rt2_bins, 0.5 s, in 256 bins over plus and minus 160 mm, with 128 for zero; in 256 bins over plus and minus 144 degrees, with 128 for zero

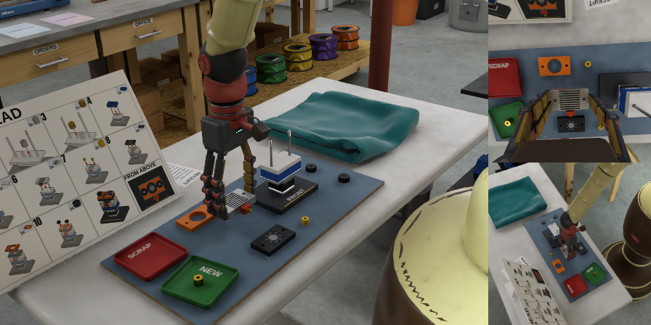R 572 -157 70, 0 0 -100, -12 -99 0, 77. Camera 4 551 631, 53 -70 -47, -81 -58 -6

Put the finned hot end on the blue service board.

0 128 128 107 128 128 128 117
